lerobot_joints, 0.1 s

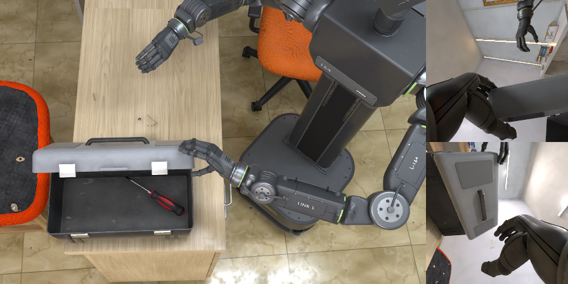R joints -32 34 45 131 57 -36 -47, 416 -461 270, 69 -43 -58, 72 51 47, 51, tips 12 8 104, 18 71 105, 3 71 105, -11 71 102, -23 73 92. L joints 72 18 -88 85 39 9 -2, 558 -171 301, 58 -68 -44, 28 68 -68, 73, tips 13 3 104, 17 -81 105, 2 -83 105, -10 -82 102, -23 -80 89. Torso joints 824. Camera 914 106 1508, -33 -20 -92, -65 76 6
{"right_j1.pos": -32.2, "right_j2.pos": 33.5, "right_j3.pos": 45.0, "right_j4.pos": 131.1, "right_j5.pos": 56.7, "right_j6.pos": -35.6, "right_j7.pos": -47.3, "right_grip.pos": 63, "right_thumb_x.pos": 12.4, "right_thumb_y.pos": 7.6, "right_thumb_z.pos": 104.5, "right_index_x.pos": 18.0, "right_index_y.pos": 70.8, "right_index_z.pos": 104.9, "right_middle_x.pos": 3.0, "right_middle_y.pos": 71.1, "right_middle_z.pos": 104.9, "right_ring_x.pos": -10.6, "right_ring_y.pos": 70.6, "right_ring_z.pos": 101.7, "right_little_x.pos": -23.1, "right_little_y.pos": 72.9, "right_little_z.pos": 91.9, "left_j1.pos": 72.1, "left_j2.pos": 17.8, "left_j3.pos": -87.5, "left_j4.pos": 85.3, "left_j5.pos": 39.3, "left_j6.pos": 8.9, "left_j7.pos": -2.2, "left_grip.pos": 90, "left_thumb_x.pos": 12.7, "left_thumb_y.pos": 2.9, "left_thumb_z.pos": 104.4, "left_index_x.pos": 16.9, "left_index_y.pos": -81.4, "left_index_z.pos": 105.1, "left_middle_x.pos": 2.0, "left_middle_y.pos": -83.1, "left_middle_z.pos": 104.8, "left_ring_x.pos": -10.5, "left_ring_y.pos": -82.3, "left_ring_z.pos": 102.2, "left_little_x.pos": -22.7, "left_little_y.pos": -80.2, "left_little_z.pos": 89.4, "t1.pos": 824.1}

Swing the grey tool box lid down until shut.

{"right_j1.pos": -32.2, "right_j2.pos": 33.6, "right_j3.pos": 45.0, "right_j4.pos": 131.0, "right_j5.pos": 56.7, "right_j6.pos": -35.6, "right_j7.pos": -47.4, "right_grip.pos": 63, "right_thumb_x.pos": 12.4, "right_thumb_y.pos": 7.7, "right_thumb_z.pos": 104.5, "right_index_x.pos": 18.1, "right_index_y.pos": 70.7, "right_index_z.pos": 104.9, "right_middle_x.pos": 3.0, "right_middle_y.pos": 71.8, "right_middle_z.pos": 104.8, "right_ring_x.pos": -10.5, "right_ring_y.pos": 70.8, "right_ring_z.pos": 101.8, "right_little_x.pos": -23.0, "right_little_y.pos": 72.3, "right_little_z.pos": 92.1, "left_j1.pos": 66.3, "left_j2.pos": 18.2, "left_j3.pos": -85.2, "left_j4.pos": 78.2, "left_j5.pos": 40.4, "left_j6.pos": 14.5, "left_j7.pos": -1.3, "left_grip.pos": 88, "left_thumb_x.pos": 12.9, "left_thumb_y.pos": 3.0, "left_thumb_z.pos": 104.1, "left_index_x.pos": 17.2, "left_index_y.pos": -79.6, "left_index_z.pos": 105.9, "left_middle_x.pos": 3.4, "left_middle_y.pos": -81.8, "left_middle_z.pos": 105.2, "left_ring_x.pos": -10.5, "left_ring_y.pos": -82.2, "left_ring_z.pos": 102.2, "left_little_x.pos": -22.6, "left_little_y.pos": -80.2, "left_little_z.pos": 89.4, "t1.pos": 823.8}
